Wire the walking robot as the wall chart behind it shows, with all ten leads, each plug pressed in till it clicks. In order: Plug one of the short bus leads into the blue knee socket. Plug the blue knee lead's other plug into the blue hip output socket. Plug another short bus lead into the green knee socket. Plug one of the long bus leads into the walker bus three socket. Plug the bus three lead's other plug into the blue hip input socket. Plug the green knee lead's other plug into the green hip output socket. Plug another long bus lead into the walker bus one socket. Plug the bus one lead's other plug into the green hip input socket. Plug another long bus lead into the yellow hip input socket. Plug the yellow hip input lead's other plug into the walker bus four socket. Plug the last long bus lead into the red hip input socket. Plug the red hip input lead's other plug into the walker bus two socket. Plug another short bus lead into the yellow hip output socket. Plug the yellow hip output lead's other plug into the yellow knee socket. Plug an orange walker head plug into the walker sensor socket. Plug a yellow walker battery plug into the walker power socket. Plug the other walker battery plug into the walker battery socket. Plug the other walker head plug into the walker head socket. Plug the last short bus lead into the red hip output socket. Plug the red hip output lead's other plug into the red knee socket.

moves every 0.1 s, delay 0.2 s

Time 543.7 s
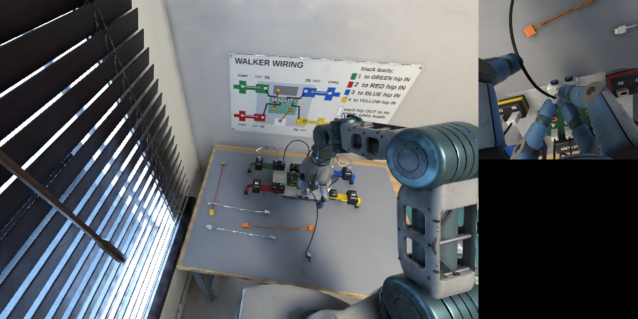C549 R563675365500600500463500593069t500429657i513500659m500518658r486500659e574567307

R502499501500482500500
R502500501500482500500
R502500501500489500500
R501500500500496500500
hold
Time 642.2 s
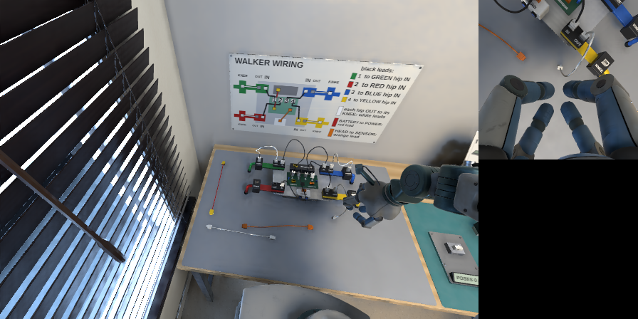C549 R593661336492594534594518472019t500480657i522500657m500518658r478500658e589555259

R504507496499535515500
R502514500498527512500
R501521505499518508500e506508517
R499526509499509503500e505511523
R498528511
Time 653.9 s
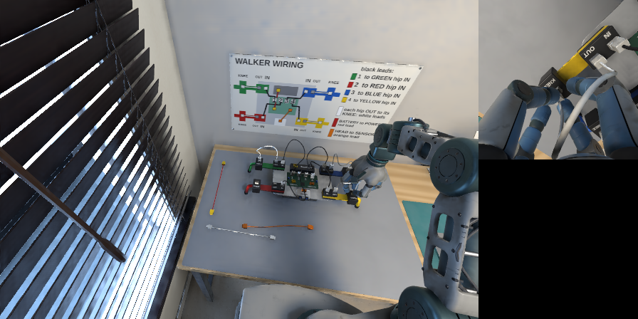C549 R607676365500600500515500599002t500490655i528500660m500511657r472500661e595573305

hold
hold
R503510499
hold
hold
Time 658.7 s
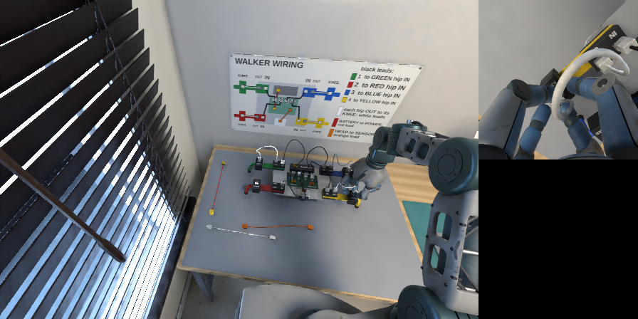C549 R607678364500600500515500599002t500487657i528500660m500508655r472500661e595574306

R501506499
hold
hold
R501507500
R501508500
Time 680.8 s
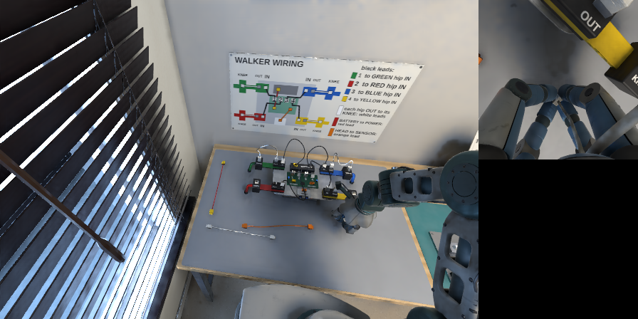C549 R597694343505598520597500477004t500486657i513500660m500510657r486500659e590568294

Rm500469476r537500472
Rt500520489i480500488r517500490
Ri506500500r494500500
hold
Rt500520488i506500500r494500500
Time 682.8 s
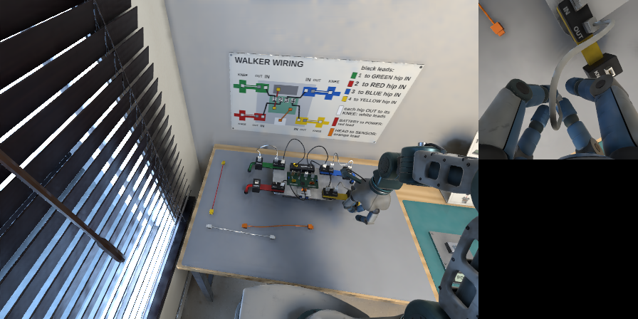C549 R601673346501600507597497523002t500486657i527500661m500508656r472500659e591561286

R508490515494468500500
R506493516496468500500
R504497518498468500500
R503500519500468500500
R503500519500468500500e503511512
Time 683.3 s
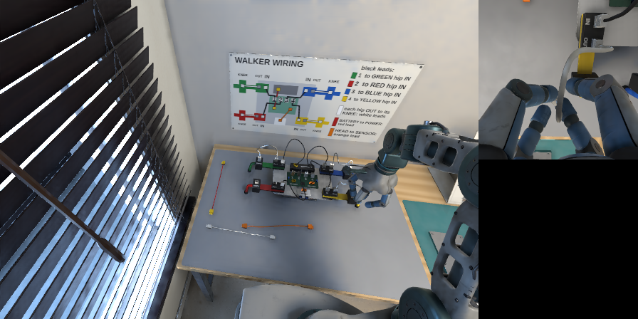C549 R605669355499600499567501574002t500486657i527500661m500508656r472500659e593564295

R503499519500468500500e503511512
R503500518500470500500
R502503516501475500500
R501504511501481500500
R502503505501490499500
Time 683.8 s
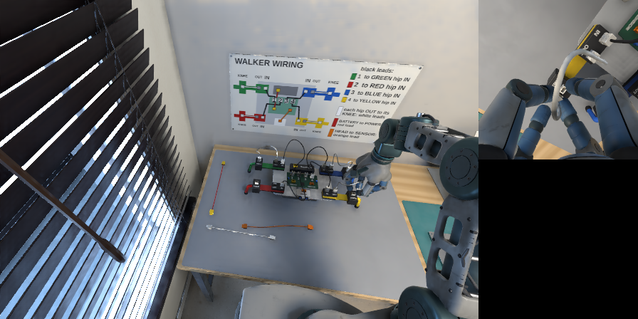C549 R606670363499600499524501597002t500486657i527500661m500508656r472500659e594570301

hold
hold
hold
R501504500501500510500
R502509500502500518500
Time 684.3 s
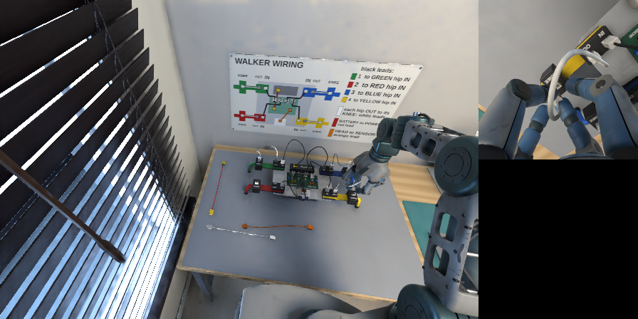C549 R607671365500600500515500599002t500486657i527500661m500508656r472500659e594571303

R504510499502501514500
R502508499
R499506500501500502500
R500507500
R501506500
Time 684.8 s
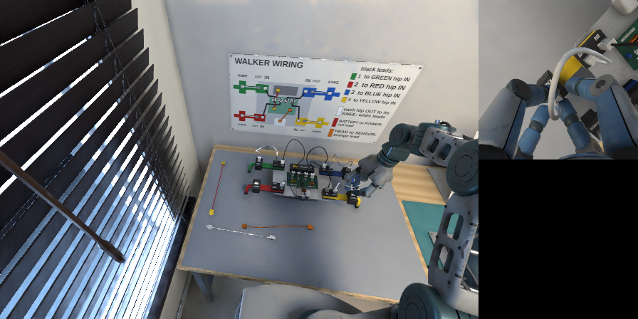C549 R607675365483598502515500599002t500486657i527500661m500508656r472500659e602574304

R500505500
R500505500
R500505500
R499505500
R499506500
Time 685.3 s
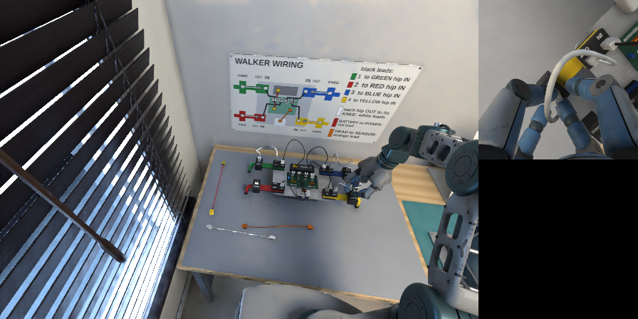C549 R607677365482598503515500599002t500486657i527500661m500507655r472500659e603575304

hold
hold
hold
R499505499
R499506499
R500507500
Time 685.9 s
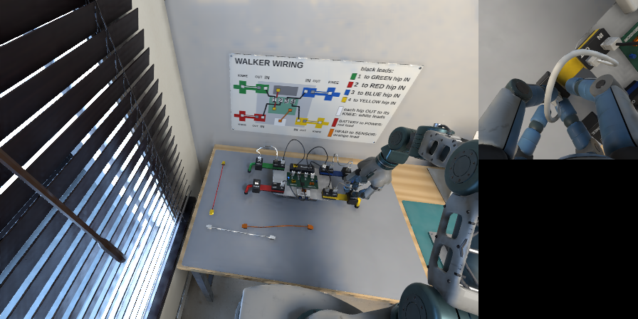C549 R607677365482598503515500599002t500486657i527500661m500507655r472500659e603575304

R500507500
hold
hold
R499502500
R499499500
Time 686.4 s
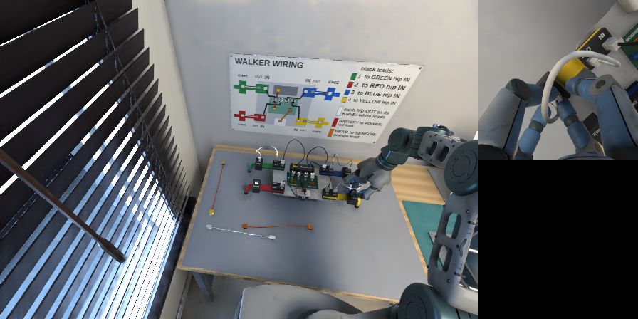C549 R607678365482598503515500599002t500486657i527500661m500507655r472500659e603576305

hold
hold
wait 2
Rt500491499m500506500
Rt500492498
Rt500492498m500506500
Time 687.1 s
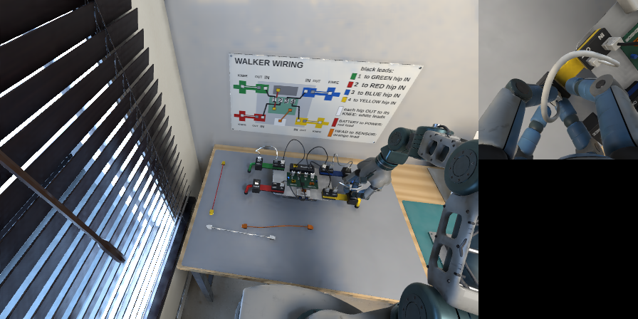C549 R607678365482598503515500599007t500483656i527500661m500509655r472500659e602575304

R500499499t500492500m500506500
Rt500496502i502500499m500508502r498500499
Rt500499502i505500499m500507502
Rt500501502i506500499
Ri503500499m500502501r498500499
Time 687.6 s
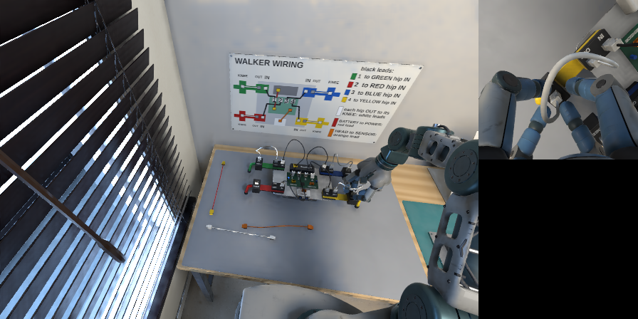C549 R607678364482598502515500599024t500475657i528500660m500518656r471500659e602575304

Ri500500498r499500499
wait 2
R500496500i500500499
R500491500
R500488500
R500489500
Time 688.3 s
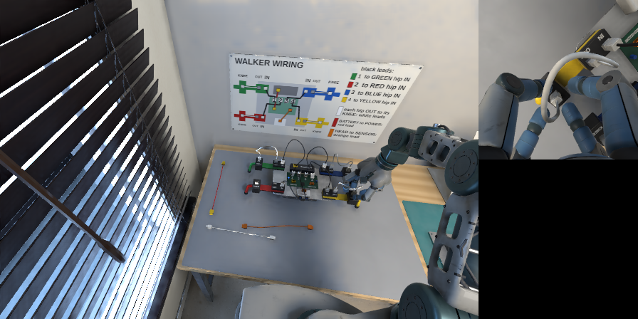C549 R607676364482598503515500599025t500476658i530500658m500520657r470500657e602574304

R500493500
hold
hold
hold
Rt500502500i493500500m500506500r507500500
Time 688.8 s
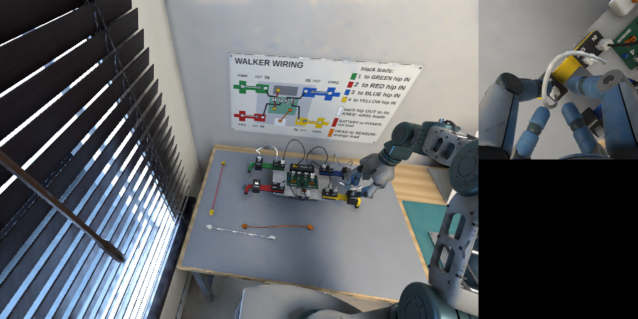C549 R607673364482598502515500599025t500476658i530500657m500520657r470500657e602573303

hold
Rt500502500i493500500r507500500
hold
hold
hold
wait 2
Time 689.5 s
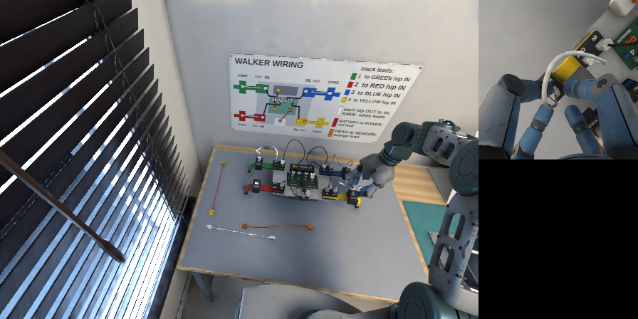C549 R607673364482598502515500599029t500478658i523500657m500526657r478500657e602573303

hold
R500488500500500499500
R500475500499500498500
R499466501499500495500
R499463501499500493500
R498461500499500493500
R497463497499500493500
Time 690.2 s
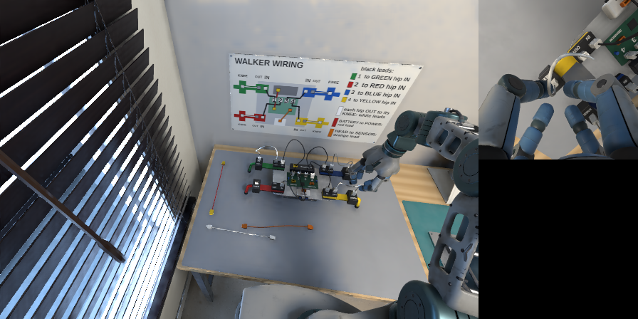C549 R607660365489599502515500599029t500478658i522500657m500526657r478500657e598568299

R490471488498500493500
R480480476498500494500
R469492467499500496500e484487467
R461501466
R454508473
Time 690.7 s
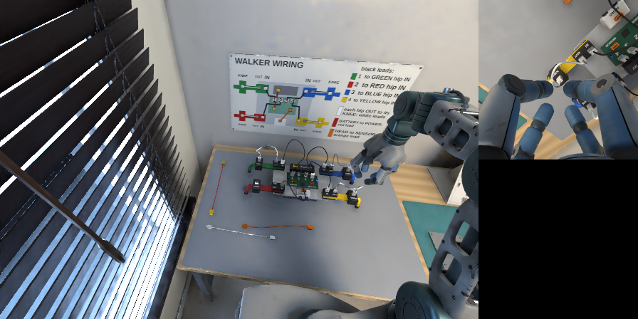C549 R597647354500600500515500599029t500478658i522500657m500526657r478500657e590560287

R451511483
R458510489
R469507493
R483504496
hold
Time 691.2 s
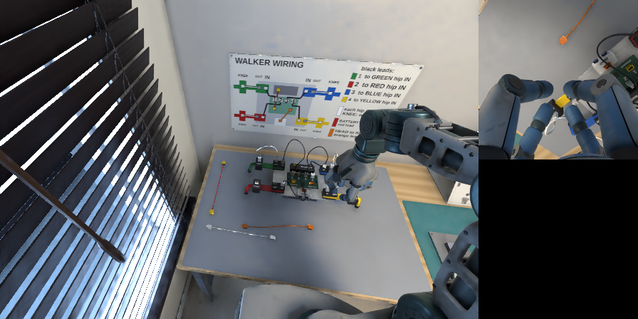C549 R577651346500600500515500599029t500478658i522500657m500526657r478500657e583556281

hold
hold
hold
R497511503
R495523507
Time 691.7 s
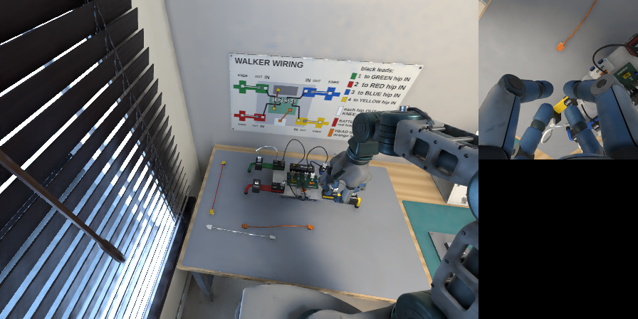C549 R575651346500600500515500599029t500478658i522500657m500526657r478500657e583556281

R492535510
R491540512
R492538513
R494533514501499500500e495515524
R494527513e495515521
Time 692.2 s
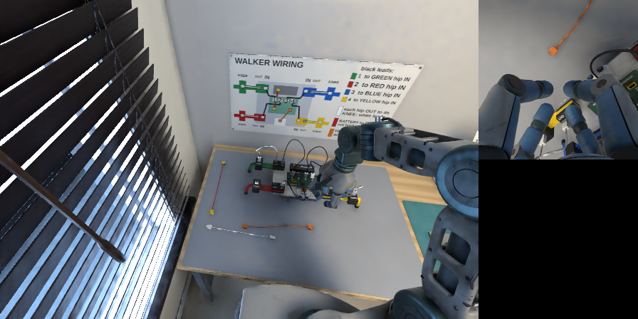C549 R571670352500600499515501599029t500478658i522500657m500526657r478500657e580562293

R493522511e495512517
R489514509e494508512
R485506505
R482501504
R482500503
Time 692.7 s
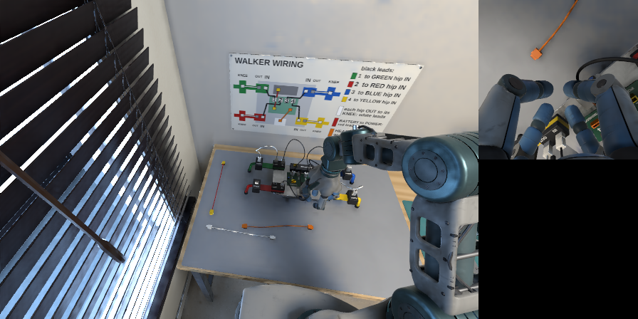C549 R566678357500600500515500599029t500478658i522500657m500526657r478500657e577567302

R482500503
R482500502
R482500503
R483500503
R488500501
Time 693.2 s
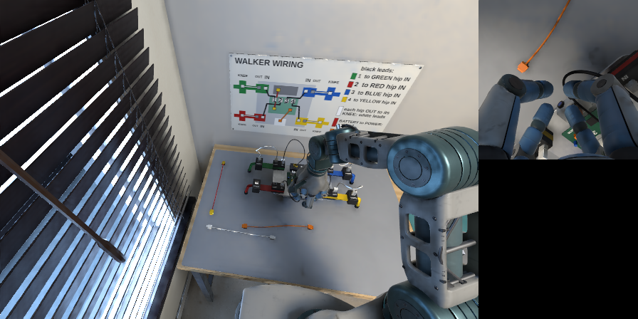C549 R556679358500600500515500599029t500478658i522500657m500526657r478500657e572568305

R495499498
R508498494
R519497489
R522495482
R520492478
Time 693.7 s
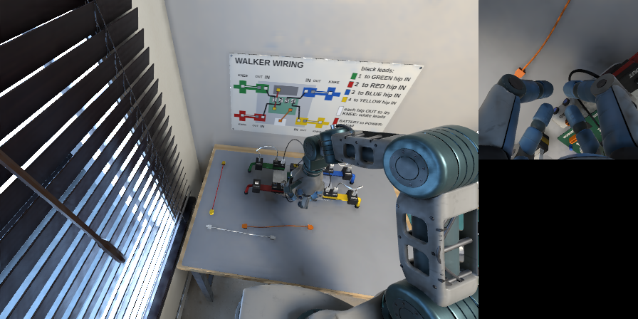C549 R559678355500600500515500599029t500478658i522500657m500526657r478500657e573567303

R517491476
R513491477
R507495486
R503498495
R500500500
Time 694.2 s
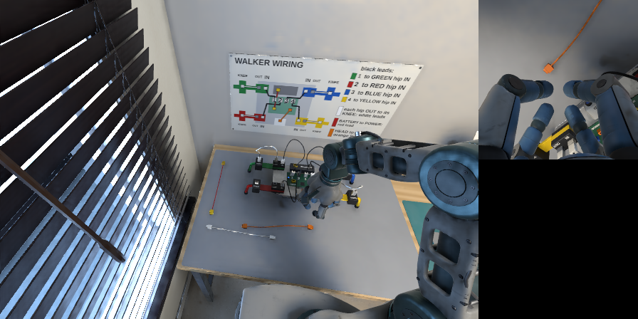C549 R565674345499600500514500599029t500478658i522500657m500526657r478500657e578562292

hold
Rt500488500i498500500m500494501r502500500
Rt500486501
Rt500481503i498500500m500494501
Rt500479502m500495499
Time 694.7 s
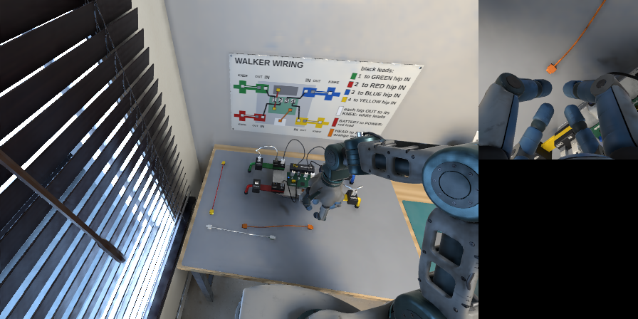C549 R565674345500600500515500599035t500469658i521500657m500522658r479500657e578562292

Rt500480501m500497499
Rt500482499
Rt500482498
Rt500485498
hold
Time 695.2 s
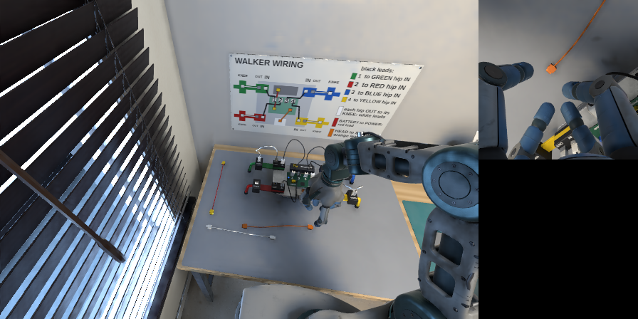C549 R565674345500600500515500599060t500439659i520500657m500518657r480500657e578562292

Rt500496499
hold
hold
R501499500500509499500
R501498499500518499500
R501497498500528500500
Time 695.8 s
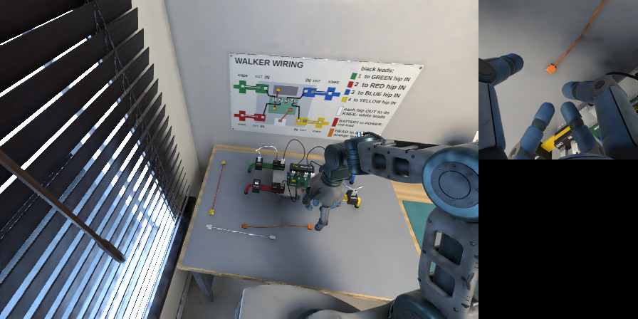C549 R565674345500600500516500599069t500430658i520500657m500518657r480500657e577561292

R501497498500535500500e501501494
R502497498500538500500
R502496497500540500500
R502496498500541500500
R502496498500540500500
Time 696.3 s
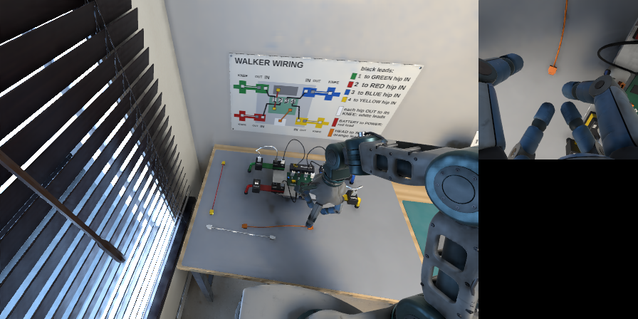C549 R566672344500600500568500573069t500430658i520500657m500518657r480500657e578561290

R502496498500540500500
R502497498501540500500
R501504498501535500500
R501514498500528500500
R501525499500518500500e497512512
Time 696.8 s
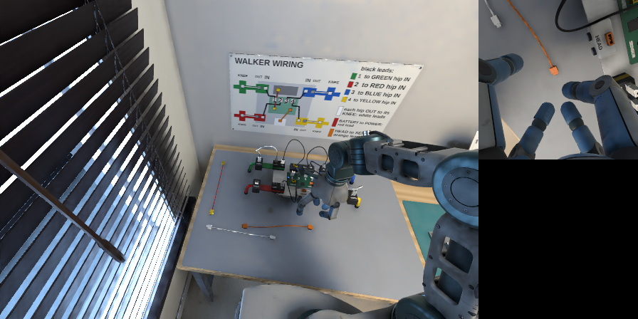C549 R567671343500600500600500507069t500430658i520500657m500518657r480500657e579560288

R501532500500509500500
R500536499
R500536500
R500533500
R501528499
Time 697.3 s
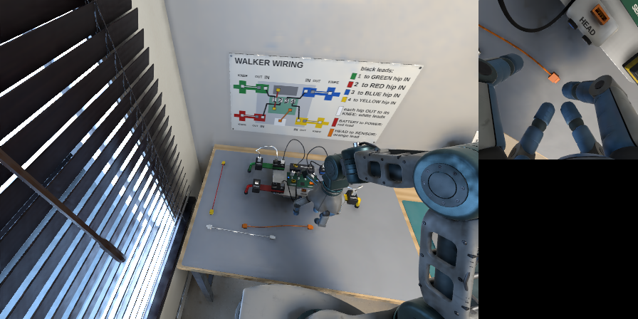C549 R567688343500600499599499484069t500430658i520500657m500518657r480500657e577567297

R500517499
hold
hold
hold
R494504498
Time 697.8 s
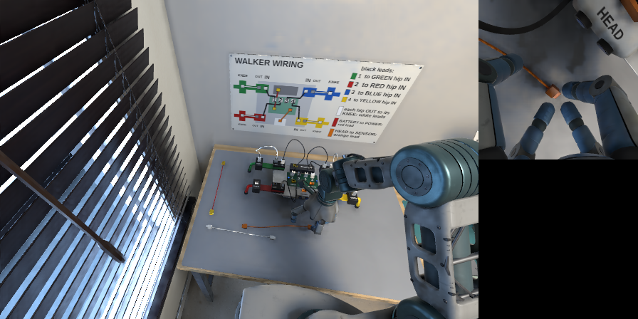C549 R567696343500600500599500484069t500430658i520500657m500518657r480500657e576571302

R490507496
R492508496
R497508498
R500507500
R501505500
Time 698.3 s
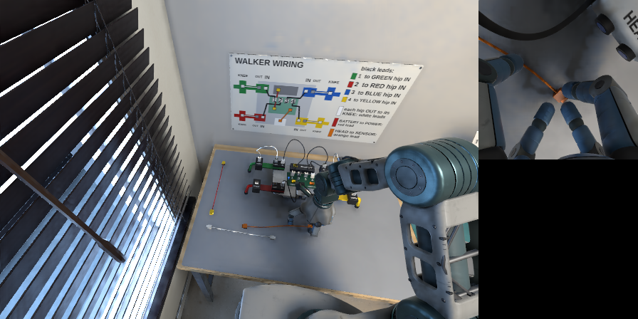C549 R564699341500600500599500484069t500430658i520500657m500518657r480500657e573573304

R502503500
R503504500m500500501
R502505500
Rm500501502
R500504500m500503503
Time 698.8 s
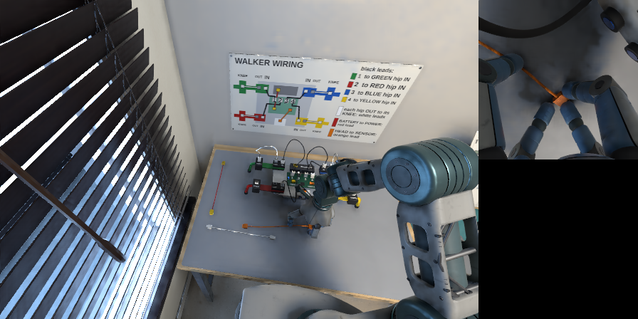C549 R565701341500600500599500485068t500429657i520500657m500516656r480500657e574574305

Rm500504503
Rm500506503
Rm500508504
Ri494500500m500510504r506500500
Rm500511504
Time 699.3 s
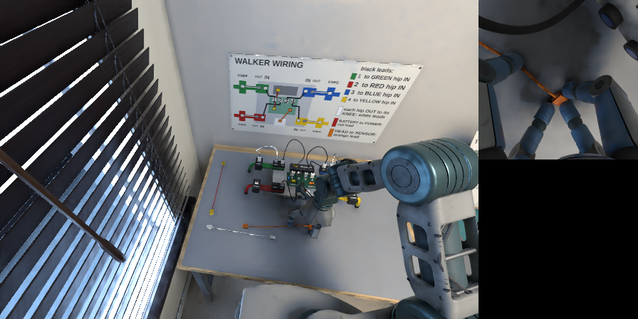C549 R565701341500600500599500484068t500429657i520500657m500516657r480500657e574574305

Ri494500500m500511503r506500500
R500504500i494500500r506500500
Ri494500500m500508502
Rm500504501r506500500
Ri493500499m500497500r507500499
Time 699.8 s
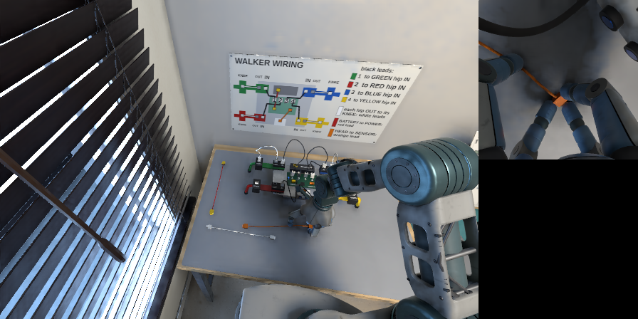C549 R565701342500600500599500484074t500430657i517500659m500523659r484500659e574574305

Ri490500497m500492498r509500498
Ri488500495m500493498r512500495
hold
hold
R500501500
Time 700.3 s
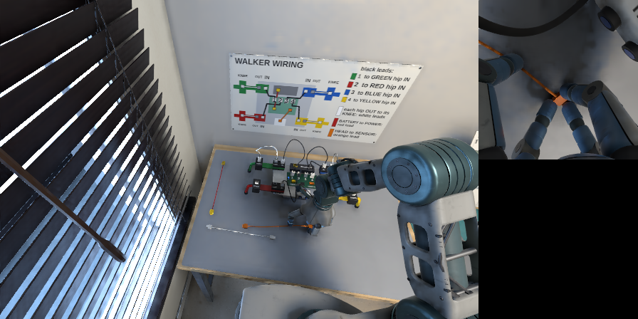C549 R565700342500600500599500484070t500430657i516500660m500519658r484500660e574574305

R500494500
R501486499i495500497r505500497
R502479498
R503467498i494500497
R504455497500501500500i492500496r508500496e509477468
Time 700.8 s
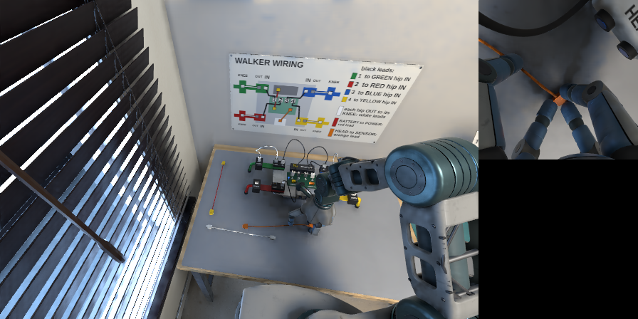C549 R566695341500600500599500485070t500430657i516500660m500519658r484500660e575570301

R505444496i489500495m500499499r510500495e511477460
R506438495i487500494m500498499r513500494
R506436495499499500500
R507437495499497500500
R511442495499490500500
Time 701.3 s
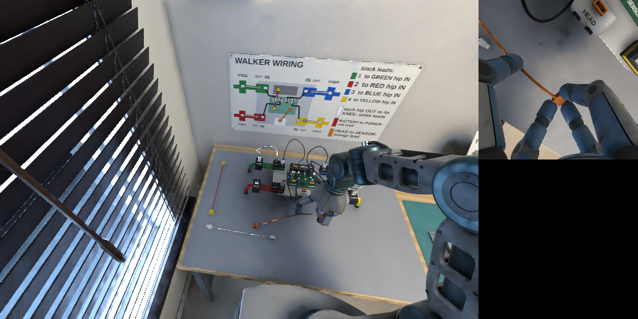C549 R568669339500600501599500484069t500430658i515500660m500518657r485500659e580558281

R515451495499480500500
R518468495499470500500
R520483496499463499500
R522493497499459499500
R522496498499459499500
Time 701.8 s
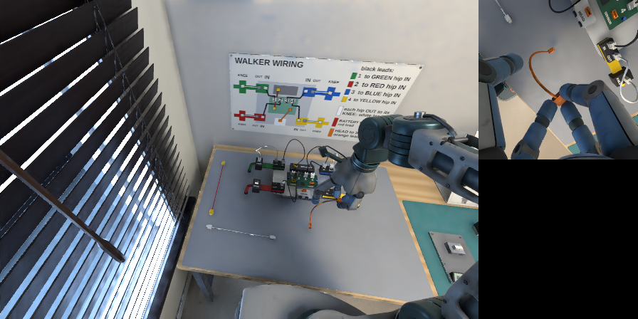C549 R576644336500600501597500526069t500430658i515500660m500518657r485500659e584554268

R521496497499459500500
R521496497500459500500
R521496497500459499500
R520498498500460499500
R512512502500466500500
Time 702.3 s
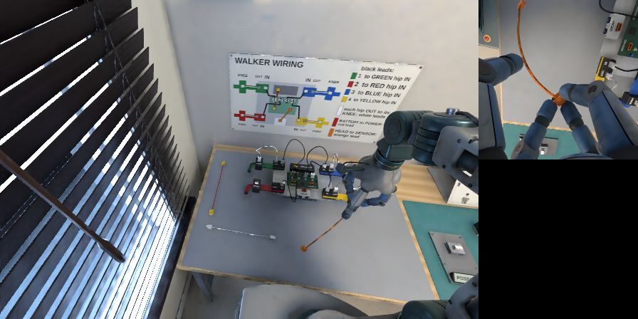C549 R587642334500600500558500582069t500430658i516500660m500518657r485500659e586553266

R501528508500474500500
R487536514500485499500
R476537517
R468530519e492511530
R464521520
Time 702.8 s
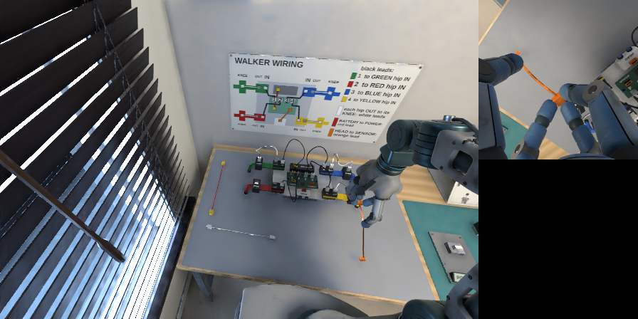C549 R588653338500600500514500599069t500430658i515500660m500518657r485500659e586556276

R462516520
R461515523
R463515524
R468515524
R479514525
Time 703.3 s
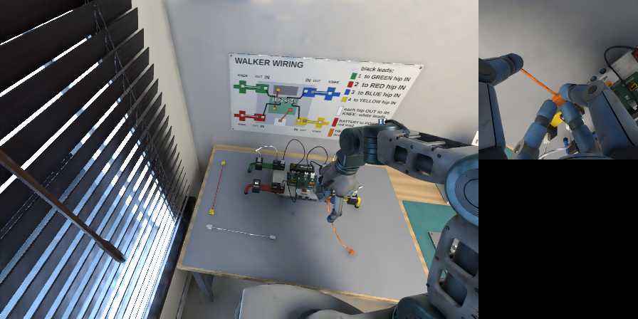C549 R567665351501600500514500599069t500430658i516500660m500518657r485500659e578561291

R489513525
R496512524
R500512524
R503511524
R503509522
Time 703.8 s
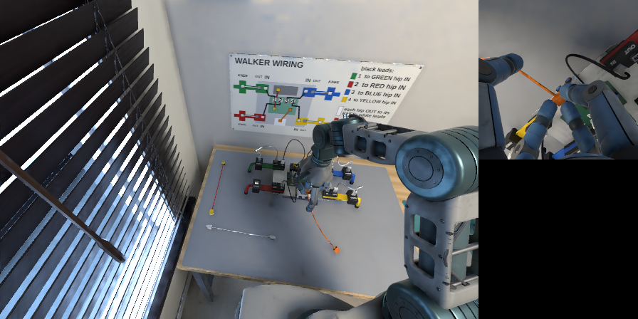C549 R561672364500600500515500599069t500430658i515500660m500518657r485500659e574567306

R502505513
R501502505
hold
hold
hold
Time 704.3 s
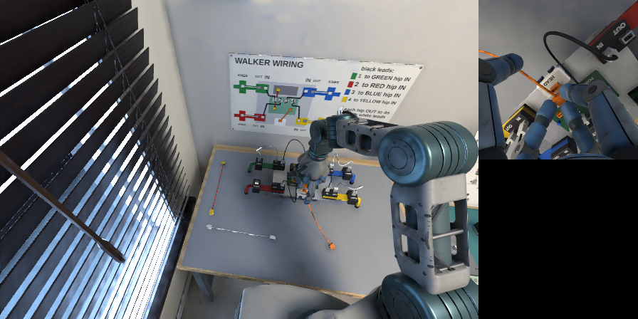C549 R562675370500600500515500599069t500430658i516500660m500518657r485500659e573570311

hold
R500505499500501500500
R500510499500501501500
R500510500
R500507500
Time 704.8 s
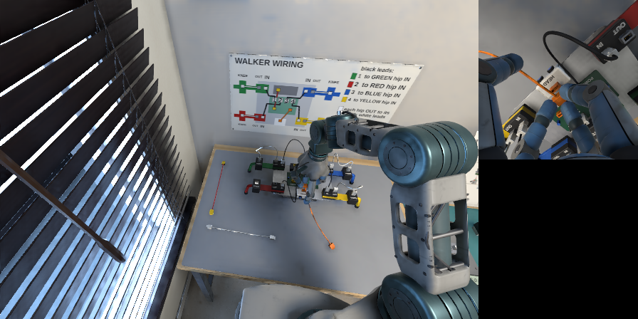C549 R561677370500600500515500599069t500430658i516500660m500518657r485500659e574571311

R500506501
R500507500i495500497m500500501r505500497
R500508500i492500495r508500495
R500508499i490500495r511500494
Ri486500493m500500499r513500493
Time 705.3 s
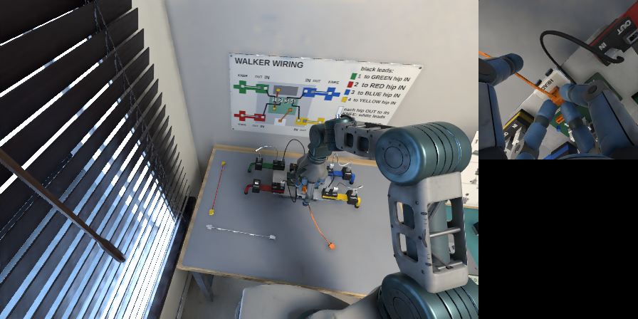C549 R562679371499600501515499599069t500430658i515500659m500518658r484500659e573572313

R500504498i488500494m500500499r512500495
R500500499i488500495r511500496
R500494499e501500497
R500489498e502498493
R500487497i495500498r506500498
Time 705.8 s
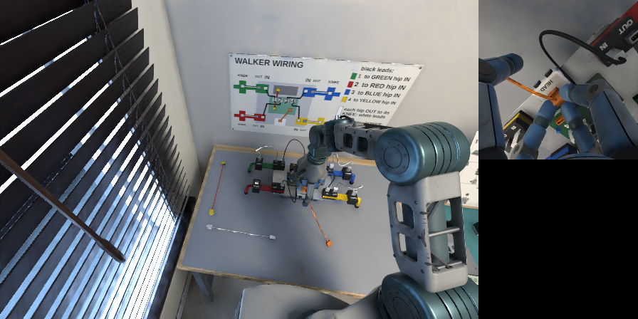C549 R561679370500600501515500599069t500430658i515500659m500518657r484500659e574572312

R499491491i492500497r510500496
R497496487i489500495r513500494
R498498490i487500494r514500493
R500499496i486500493r514500493
hold
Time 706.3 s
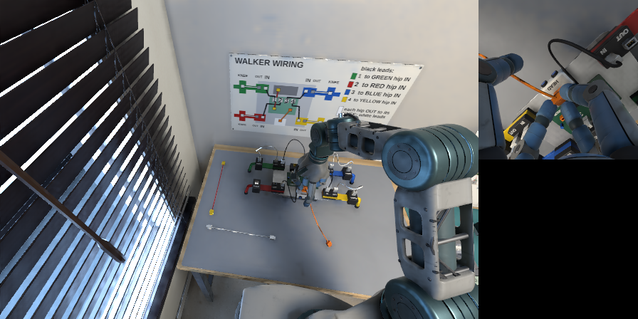C549 R561675366500600501515499599069t500430658i516500659m500518657r485500659e574569308

hold
hold
R499500500500507500500
R498500499500514500500
R497500499500520500500
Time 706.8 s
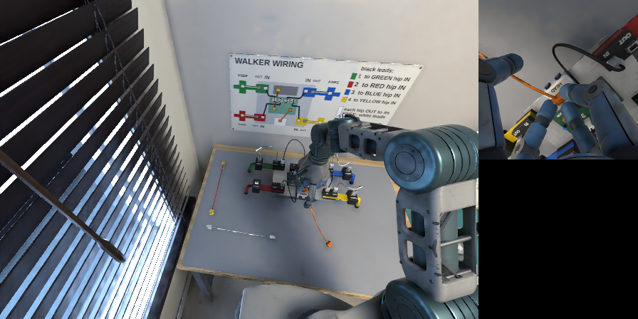C549 R561675366500600500519500598069t500430658i516500659m500518657r485500659e574569307

R496499498500524500500
R497499498500522500500
R497500499500517500500
R498500500499509500500
hold
